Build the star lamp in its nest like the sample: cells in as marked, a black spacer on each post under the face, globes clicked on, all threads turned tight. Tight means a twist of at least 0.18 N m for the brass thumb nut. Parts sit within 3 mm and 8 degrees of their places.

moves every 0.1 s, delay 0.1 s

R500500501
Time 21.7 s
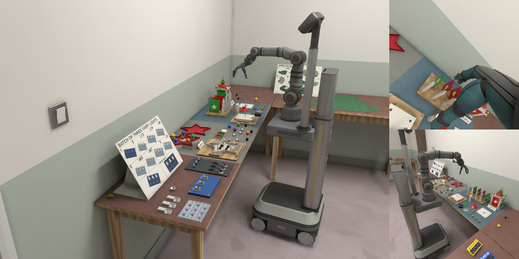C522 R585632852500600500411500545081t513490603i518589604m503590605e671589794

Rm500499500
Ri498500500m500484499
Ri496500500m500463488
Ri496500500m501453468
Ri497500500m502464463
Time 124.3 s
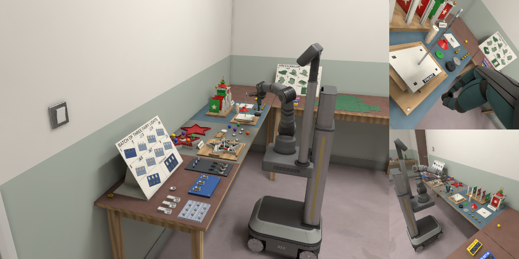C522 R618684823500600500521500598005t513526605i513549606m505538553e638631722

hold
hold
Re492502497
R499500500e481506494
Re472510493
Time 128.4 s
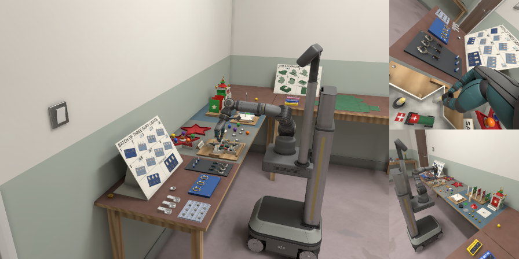C522 R538693698501600501431501428004t512526604i513549606m505538553e628652697

R498501499
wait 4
R500499502
hold
R501499502
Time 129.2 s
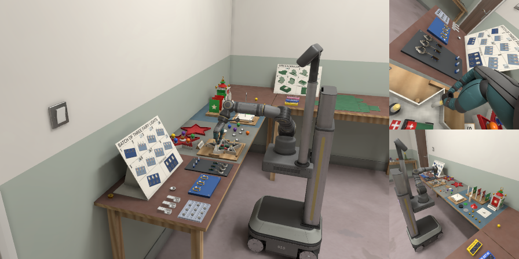C522 R536694696500600500431500428004t512526604i513549606m505538553e628653697

Rt503514496
hold
hold
R498508503
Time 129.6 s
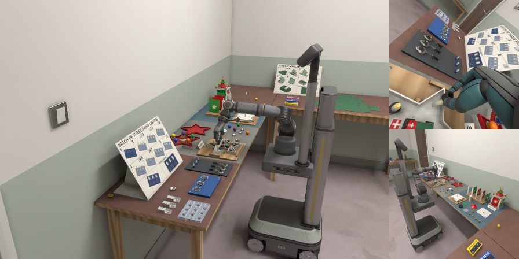C522 R537694696500600500431500428005t512526604i513549606m505538553e628653697

R497516505
R497523505
R499524503
R500524501
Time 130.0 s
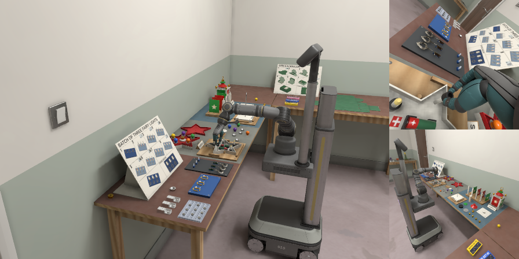C522 R536699697500600500431500428005t513526605i513549606m505538553e627654696

R500522500t502511497i502489497
R500514501t501504499i501496499
R500506501t500499500i500501500
Rt500499500
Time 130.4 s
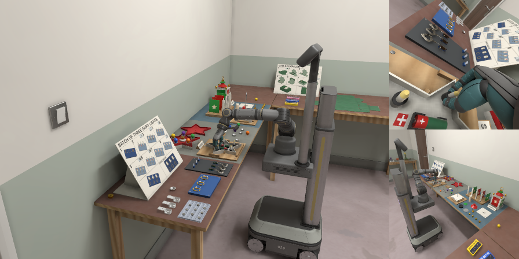C522 R536707697500600500431500428005t513526605i513550606m505538553e626655695

Rt500498500i499502500
Rt500498500
Rt500495500i499507499m500500501
Rt500496500i500505499m500501503
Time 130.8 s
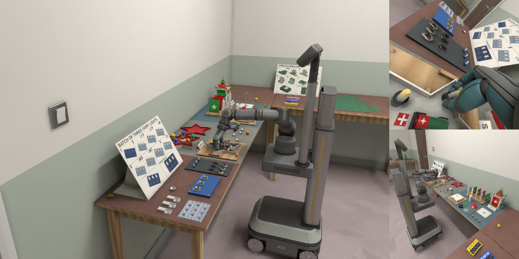C522 R536708697500600500431500428009t512524605i513552606m505538553e626655695

Rt500499500m500499506
Rm500497505
Rm500499505
Rm500500504
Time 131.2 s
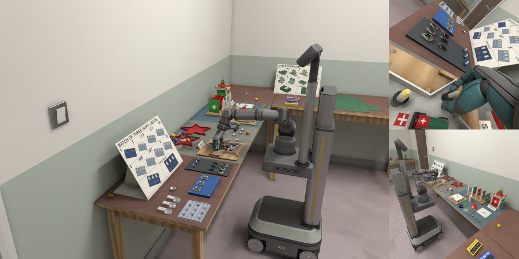C522 R536708697500600500431500428013t512521605i513557605m505537558e626655695

hold
hold
R500484501m500500501e500499501
R500468501e501495503
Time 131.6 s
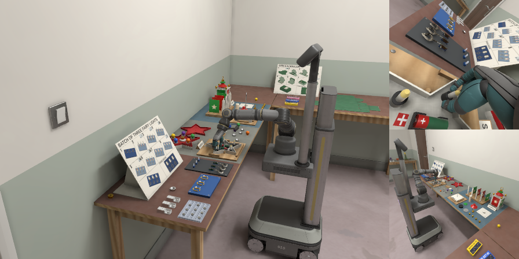C522 R536708697500600500431500428013t512521605i513557605m505536562e626655695

R500456501e501491507
R500454501e500489509
R500460501e499491509
R500469501e499493507
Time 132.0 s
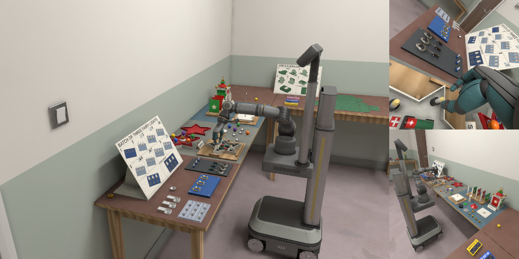C522 R536694697500600500431500428013t512521605i513557605m505536562e627653697

R500482501e499496504
R500492502
hold
hold
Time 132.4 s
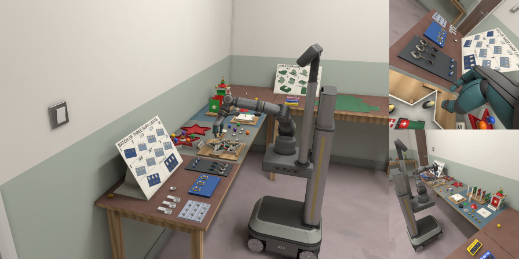C522 R536685697500600500431500428013t512521605i513557605m505536562e626651699

hold
Rt500499500i500502500m500500501
Rt500487501i500516500m499504511
Rt500467498i500535495m498521529
Rt499456490i502541489m498555532
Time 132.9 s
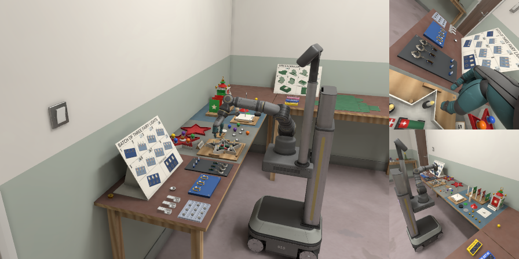C522 R536685697500600500431500428024t512515606i513566606m505538568e626651699

Rt500460484i504534487m499567518
Rt500475485i504522488
Rt501488490i503512492m501527493
Rm500511495
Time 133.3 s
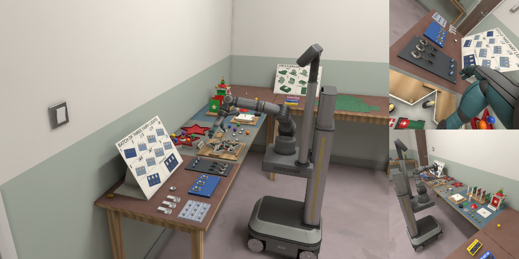C522 R536685697500600500431500428081t512472592i516607592m503603594e626651699

hold
R500498501
R499494501498500501500
R498485501496501504500
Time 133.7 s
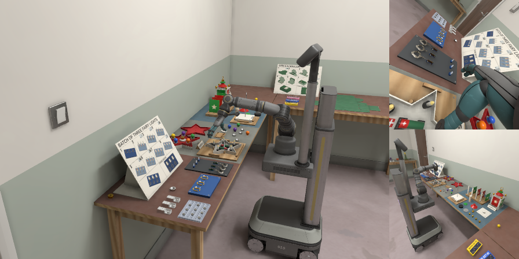C522 R536685697500600500431500428081t513469589i517610589m503610591e626651699

R497475502493503507500
R496464504491504510500e513482512
R496455507488505513500e517477518
R495446512485507515500e519474523
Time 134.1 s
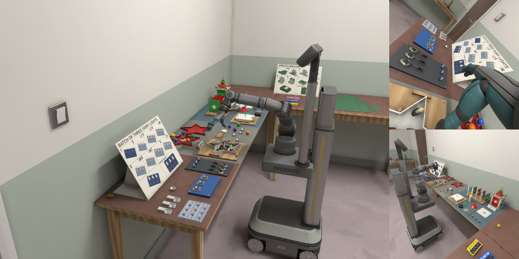C522 R534675698490599491429486431081t513469589i517610589m503610591e629647702

R495441519481509515500e520473528
R495439528478511515500e520472535
R494440538475512514500e520473543
R492446549472514512500e518475550
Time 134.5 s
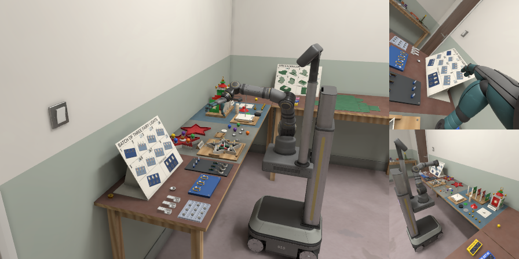C522 R532652704469590469427457447081t513469589i517610589m503610591e636637712

R489457560469516509500e514479556
R486472568468518505500e510484560
R484486571470516500500e504490563
R484495569478511496500e496497564
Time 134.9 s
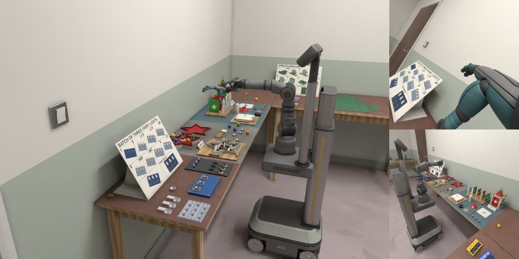C522 R527637726452569446425436485081t513469589i517610589m503610591e642629732

R485502563490505492500e488504560
R483514557502502489500e479510551
R480528555510502485500e472513540
R477544553514503482500e466516531
